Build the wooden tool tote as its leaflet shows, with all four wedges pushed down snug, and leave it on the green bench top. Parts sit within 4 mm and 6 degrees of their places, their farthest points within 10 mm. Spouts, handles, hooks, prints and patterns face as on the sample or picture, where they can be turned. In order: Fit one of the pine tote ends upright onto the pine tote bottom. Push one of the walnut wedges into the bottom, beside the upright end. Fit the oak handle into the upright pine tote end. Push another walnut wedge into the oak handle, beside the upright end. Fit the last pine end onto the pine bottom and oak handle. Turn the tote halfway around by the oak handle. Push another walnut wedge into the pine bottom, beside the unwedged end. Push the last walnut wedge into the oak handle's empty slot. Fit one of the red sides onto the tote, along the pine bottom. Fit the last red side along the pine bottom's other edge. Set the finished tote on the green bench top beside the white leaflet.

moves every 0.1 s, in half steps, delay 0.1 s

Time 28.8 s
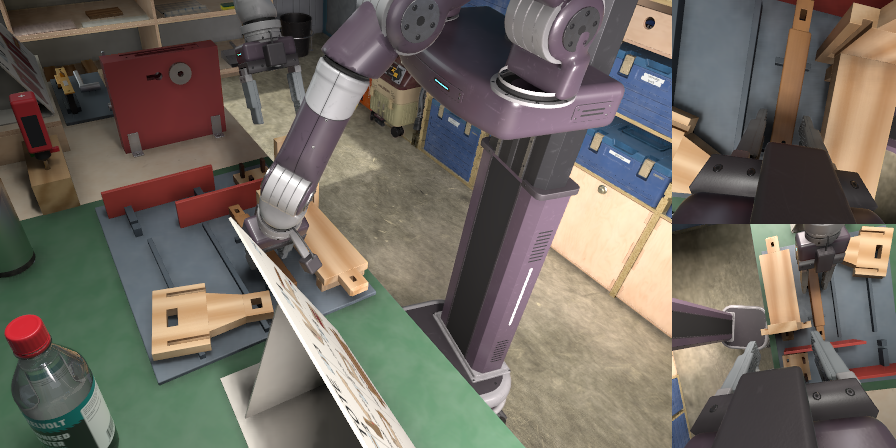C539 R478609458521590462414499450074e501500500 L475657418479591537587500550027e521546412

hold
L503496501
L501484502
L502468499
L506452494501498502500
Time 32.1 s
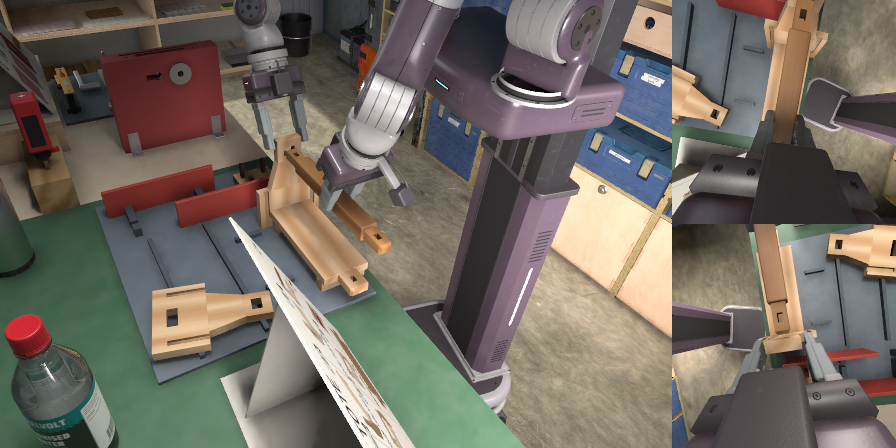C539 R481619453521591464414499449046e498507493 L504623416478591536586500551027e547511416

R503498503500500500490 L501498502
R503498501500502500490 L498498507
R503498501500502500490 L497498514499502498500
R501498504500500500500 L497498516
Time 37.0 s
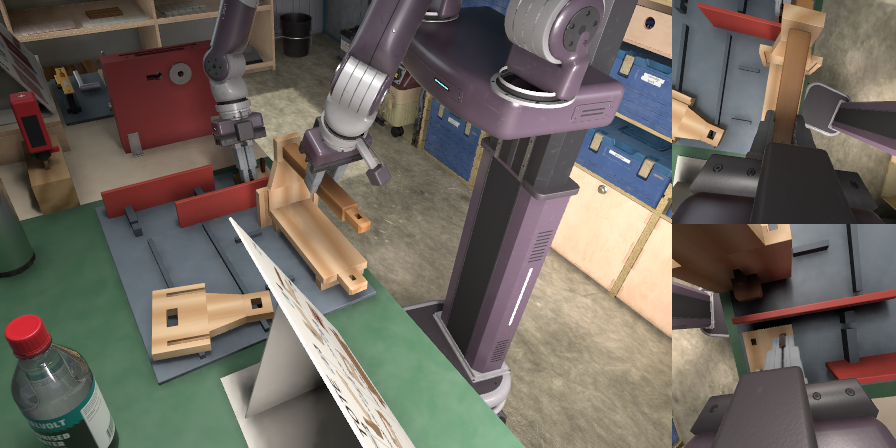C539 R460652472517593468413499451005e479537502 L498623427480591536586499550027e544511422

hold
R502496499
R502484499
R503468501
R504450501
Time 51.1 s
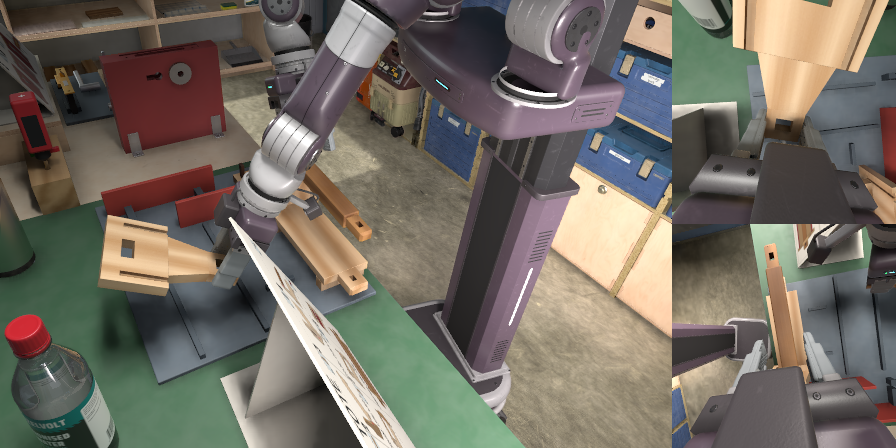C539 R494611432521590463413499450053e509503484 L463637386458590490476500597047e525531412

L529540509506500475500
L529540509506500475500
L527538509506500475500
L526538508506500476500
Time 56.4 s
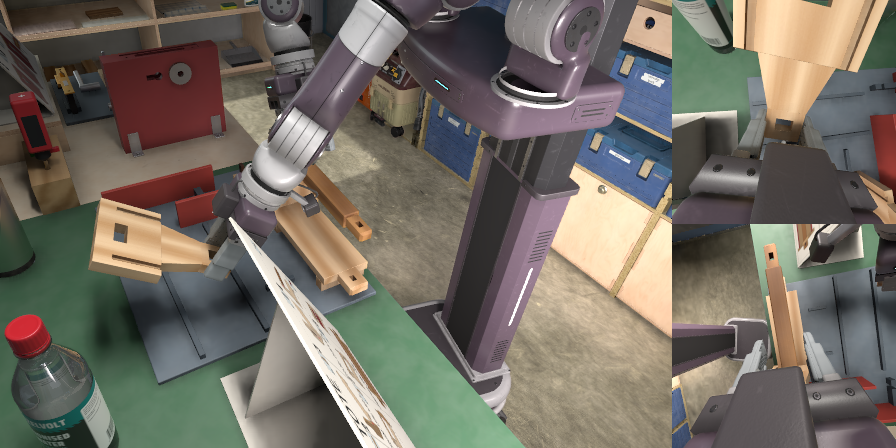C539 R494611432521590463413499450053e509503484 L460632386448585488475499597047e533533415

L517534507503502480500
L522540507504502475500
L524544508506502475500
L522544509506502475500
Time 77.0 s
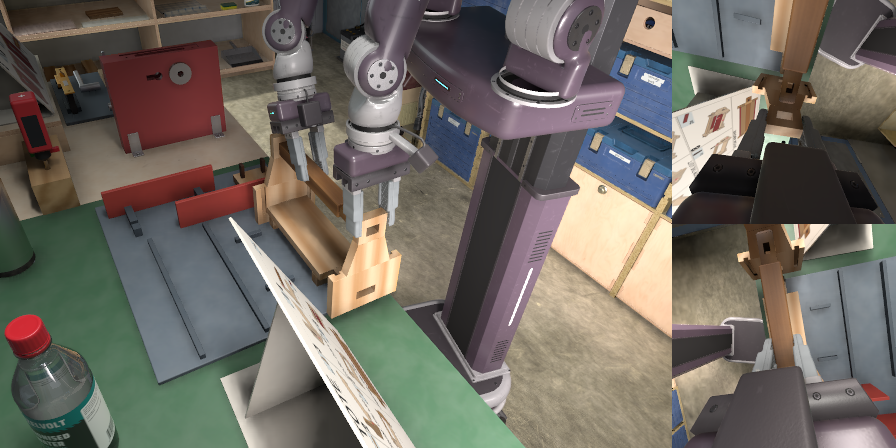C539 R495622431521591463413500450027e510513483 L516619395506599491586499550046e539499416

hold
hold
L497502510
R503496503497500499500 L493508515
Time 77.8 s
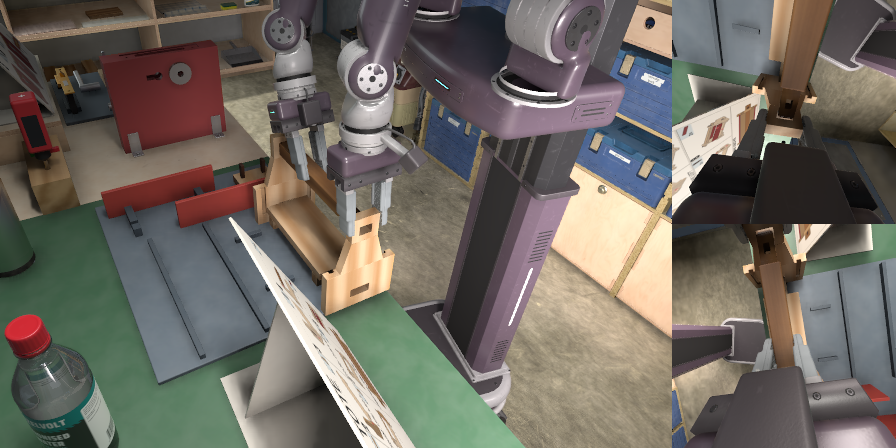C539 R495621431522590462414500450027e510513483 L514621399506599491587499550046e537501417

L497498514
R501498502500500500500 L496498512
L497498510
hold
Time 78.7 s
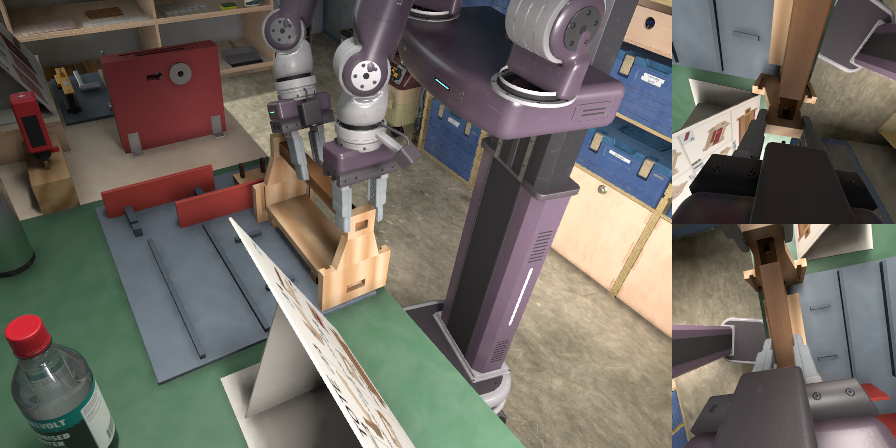C539 R495621431521590463413500450027e509513483 L513621401506599491587499550046e536501419

R509498488 L506506498503500503500
R514498480 L505506496503500503500
R517498477 L505506496503500503500
R516498475
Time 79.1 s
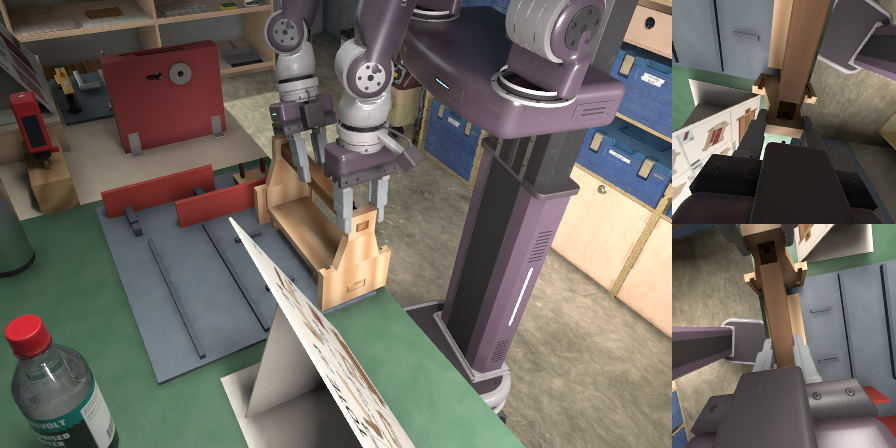C539 R497621428521590463413500450027e511514481 L514621400505600493587499549046e537501417

R516498475
R513498478
R513498483 L503506501501500502500
R509498490
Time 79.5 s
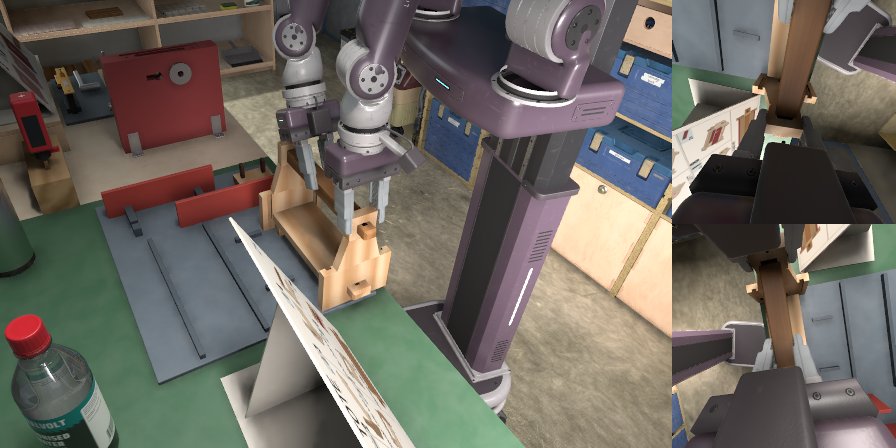C539 R499621424521590463413500450027e513514479 L514621400505600493587499550046e537501417

hold
hold
hold
hold
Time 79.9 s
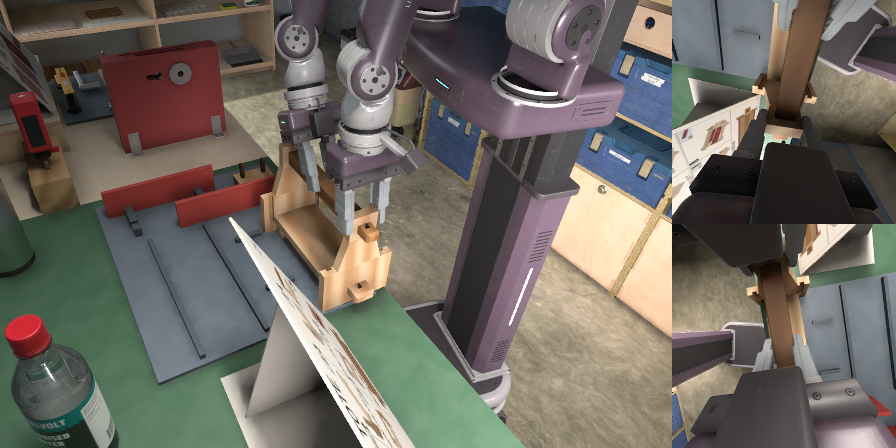C539 R500621423521590463413500450027e513514478 L514621399505600493587499550046e537501417

R503498501 L501502504
R501498504500500500520 L501498504502500499528
hold
L503498503501500502500
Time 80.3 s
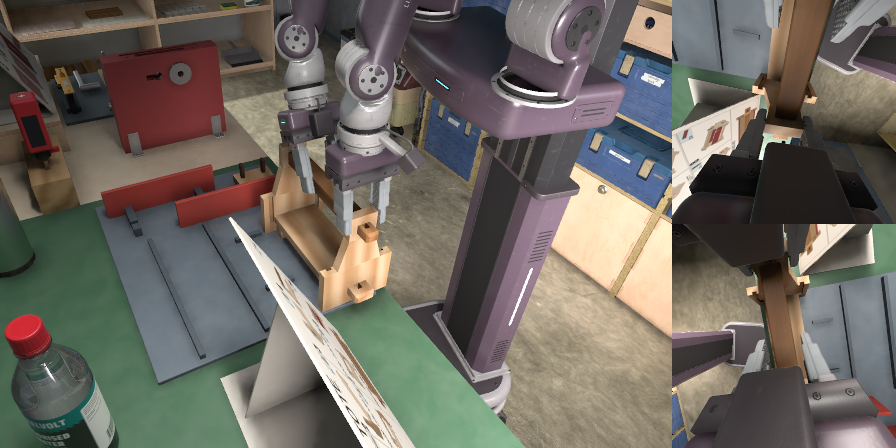C539 R500621423521590463413500450047e513514479 L514621399505600494587499550074e537501417

hold
R501496504 L503496501
R498486507 L506494494
R495474515 L511490483
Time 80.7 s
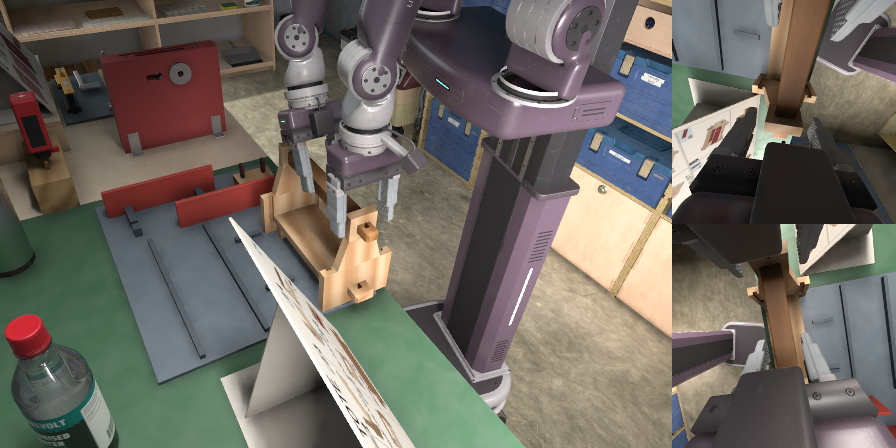C539 R499620424521590463413500450047e513513479 L514621398504600494587499550074e538500416

R492458524501502502500 L521482469
R491448535504506505483 L523472464500500500482
R493456545509512514500 L509464497
R493468558512518521500 L488458536503500501500
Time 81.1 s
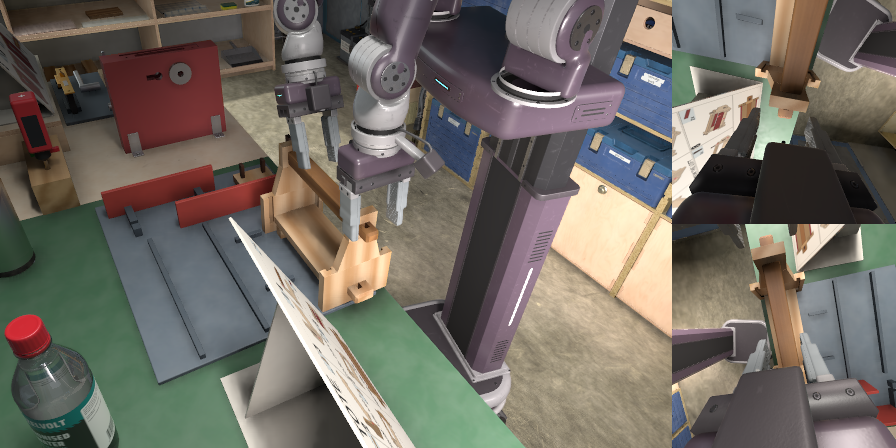C539 R497610432512593466410495456030e516504486 L517614394504600495587499550056e543496415

R492474567513520525500 L469464567505500502500
R490476572516520526500 L459478581505500502500
R484480580516522526500 L452494585505500502500
R481488588513520525500 L452506583505500502500
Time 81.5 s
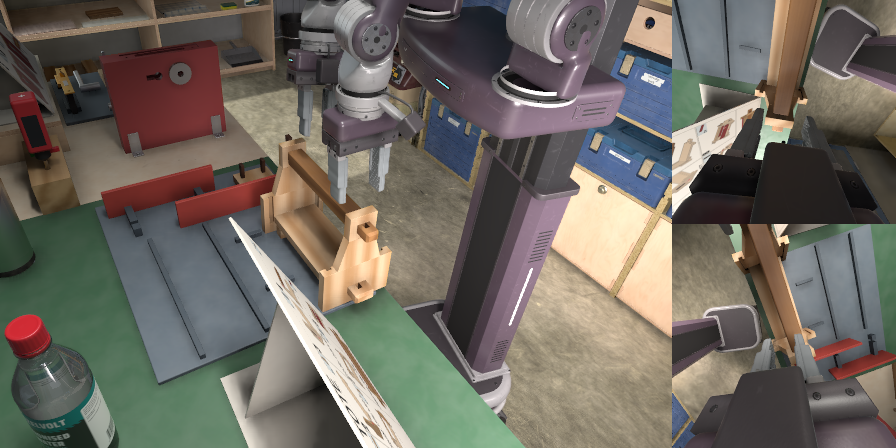C539 R494606446491596474407483468030e523493492 L509610409502600497587499550056e541493424

R474500592509516518500 L457514575505500502500
R468514593506512511500 L464516564
R470520575502506506500 L477512542503500503500
R476520551500500500500 L489506523
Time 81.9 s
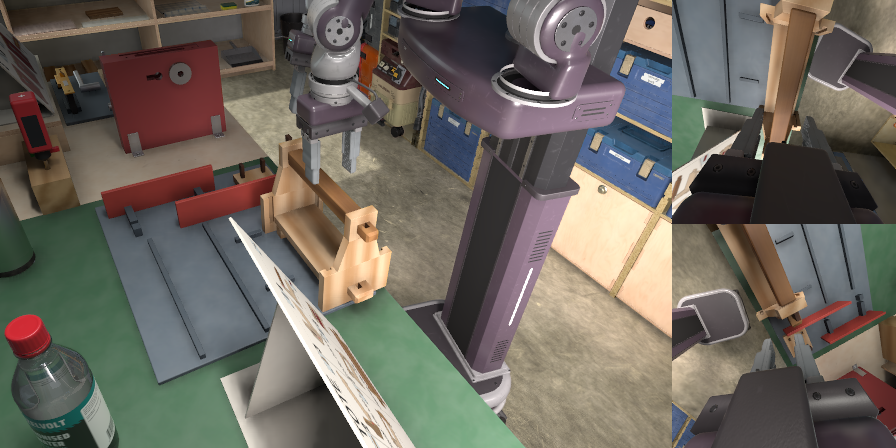C539 R488608464480596479406475476030e521491498 L501614422501600499587499550056e535496430

R479520537497496497500 L496502512
R481520535494496496500 L497502510
R481532543493494492500 L500502511
R470550551489490487500 L498500507
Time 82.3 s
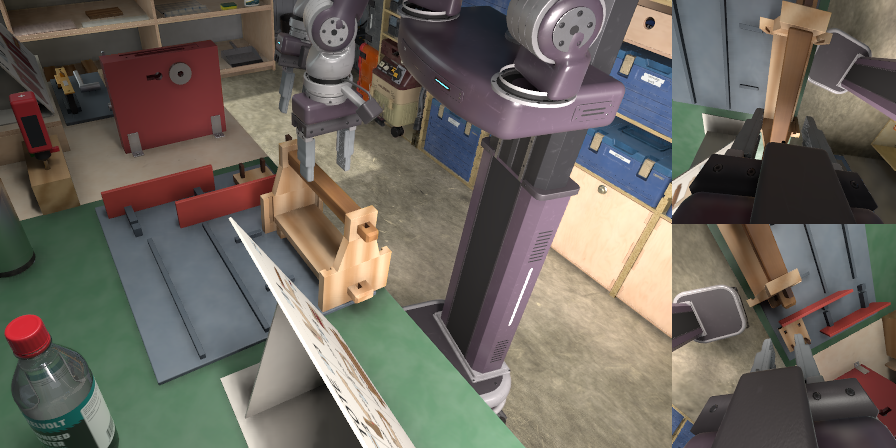C539 R482614473486596474406479473030e522500508 L500614424501600500587500550056e534497431

R460564553486486484500
R458568549484482480500
R461568544484480478500e414574527
R462566537483480476500e410578526 Le498500501
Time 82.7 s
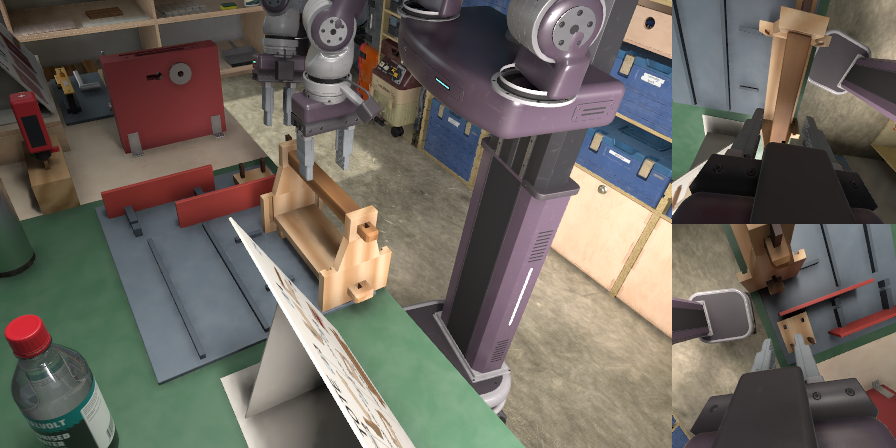C539 R473627482503593463407488464030e509517516 L499614424500600500587500550056e534497431

R467562531484480478500
R472556529486482479500
R477546525488484483500 L504498501
R485534516491490488500
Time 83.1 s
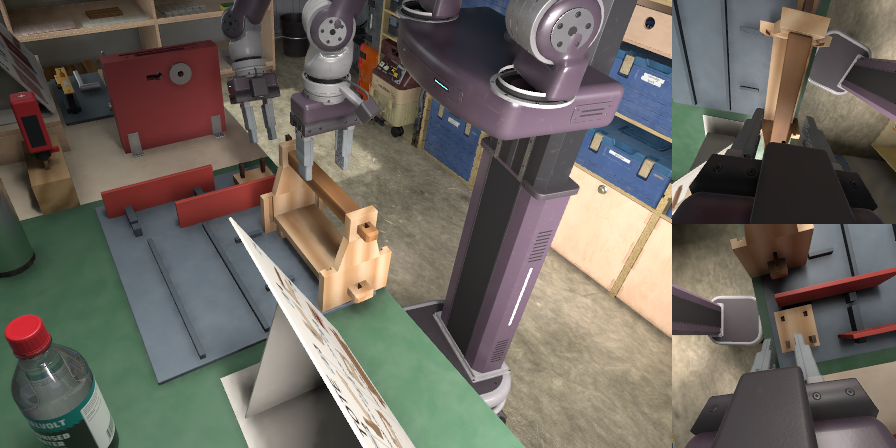C539 R465641489525585454413499451030e493535521 L499614424500600500587500550056e534497431

R493520509495494493500
hold
hold
hold
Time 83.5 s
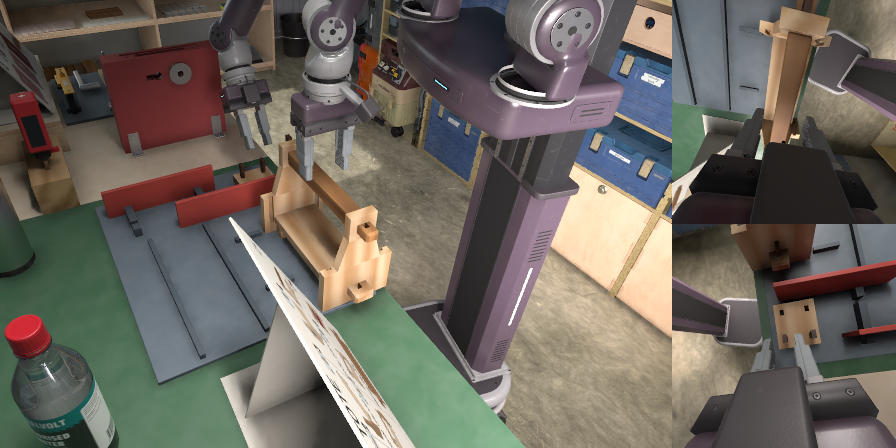C539 R464642490528584453414500449030e490539522 L499614424500600500587500550056e534497431

hold
R502500499 L502500499
R501500497 L501500497
hold
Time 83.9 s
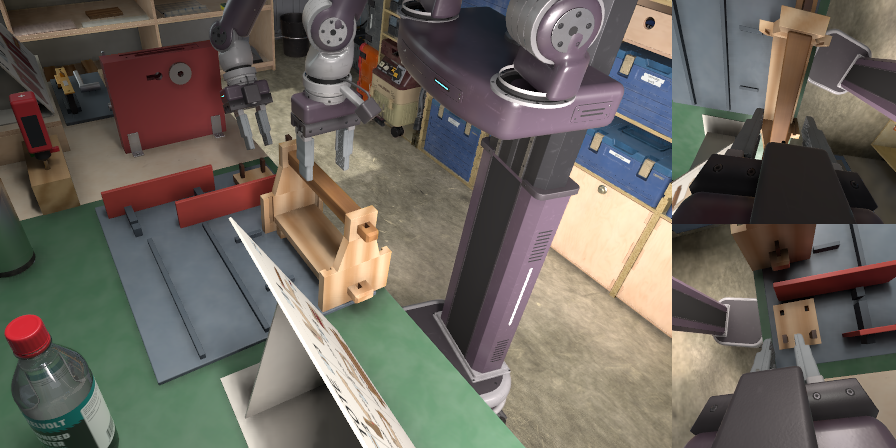C539 R464643489527584453414500450030e490539522 L499615424501600500587500550056e534497430

hold
R504498499
hold
L502502499500500500494
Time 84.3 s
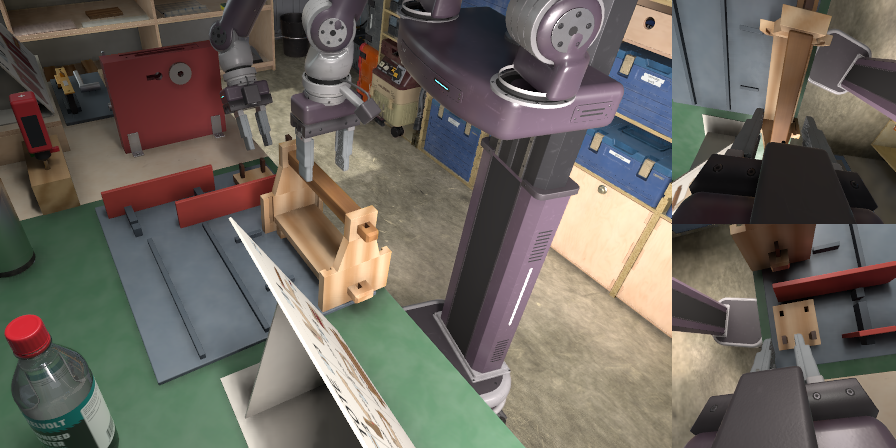C539 R464643489527584453414500450030e491539522 L499615424501600500587500550056e534497430

L502512499
L502522499
L502528499
L503532501
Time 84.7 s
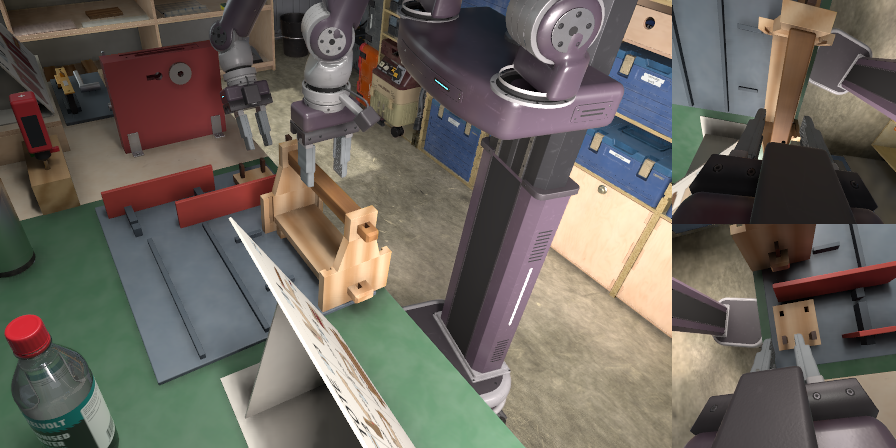C539 R464643489527584453414500450030e491539522 L499619424501600500587499550050e531500430

L503528501
L503518501
hold
L502500499
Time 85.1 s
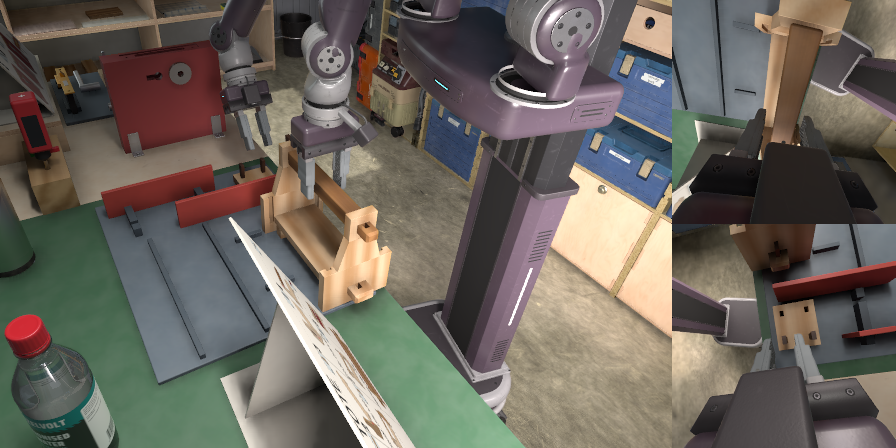C539 R464643489527584453414500450030e491539522 L499624424501600500587499550050e529503429

L502498499500500500460
L502498499500500500460
L503498501500500500460
L502500499500500500490
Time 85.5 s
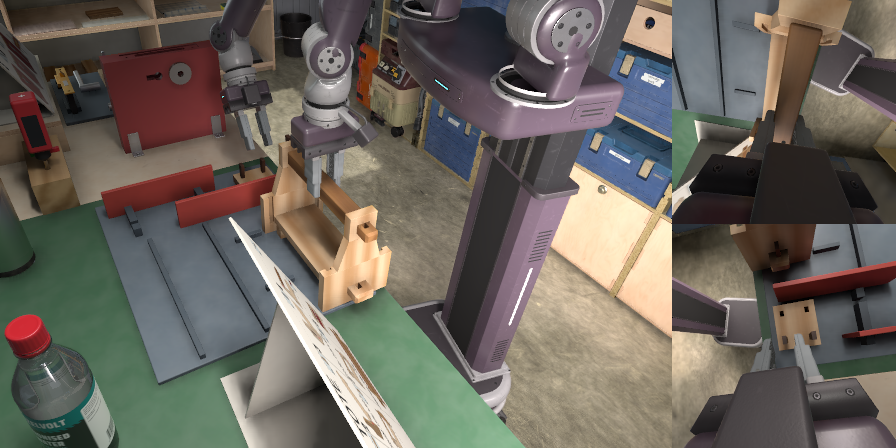C539 R464643489527584453414500450030e491539522 L499624424501600500587499550027e529503429

L502498499500500500490
L502488499501500502490
L502476499
L503468501500492500500
L503468501500482500500
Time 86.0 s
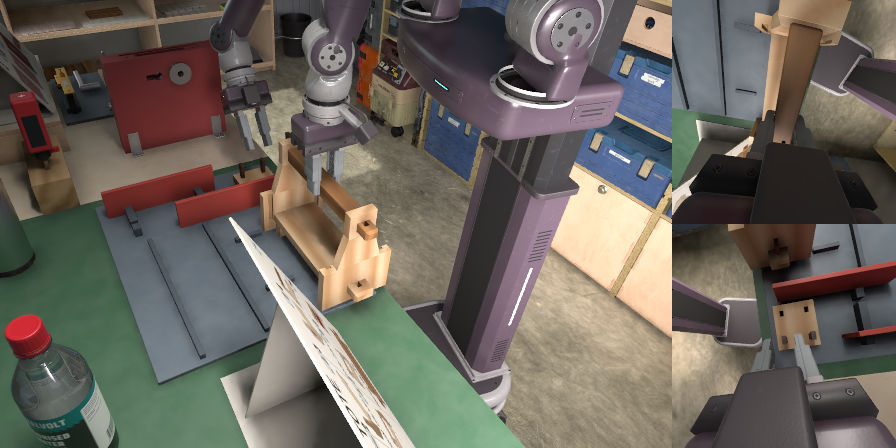C539 R464643489528584453414500450030e491539522 L499621424500600500586500551027e531500430

L501476502500480500500
L503484501500484500500
L502492499500468500500
L502494499500442500500
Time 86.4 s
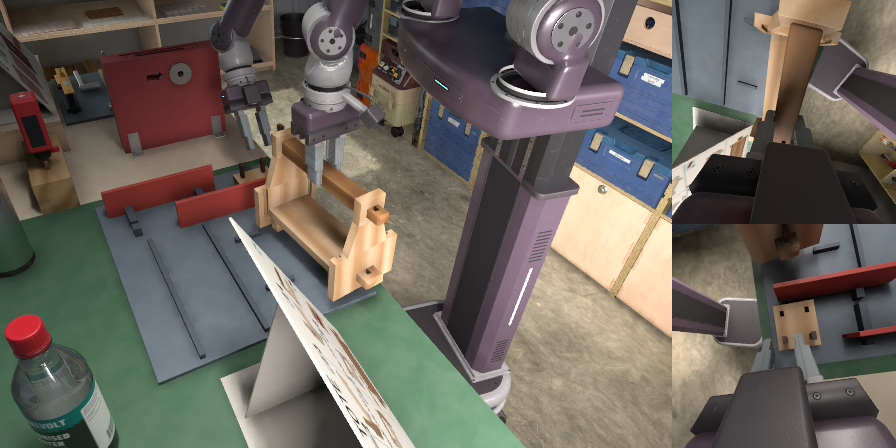C539 R464643489527584453414500450030e491539522 L499617424501600500577500564027e533498430

L502496499500424500500
L503496501500412500500
L503496501501404502500
L503496501501404502500
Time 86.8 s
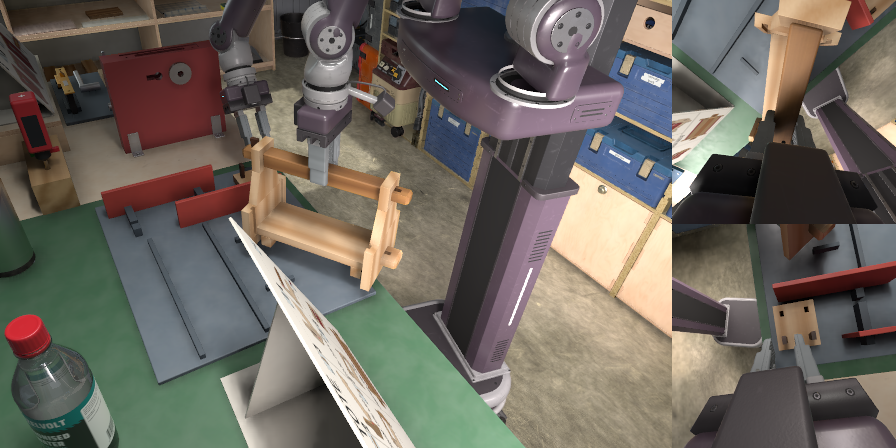C539 R464643489527584453414500450030e491539522 L499617424501600500525500597027e533498430

L502496499500404500500
L502496499500402500500
L503496501500402500500
L503494501500402500500
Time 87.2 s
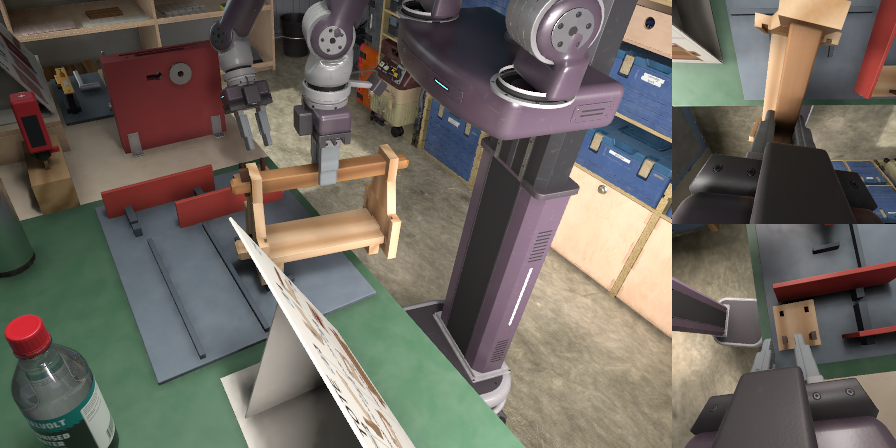C539 R464643489527584453414500450030e491539522 L499617424500600500443500582027e533498430

L503494501500402500500
L503496501501404502500
L502496499501404502500
L502496499500404500500
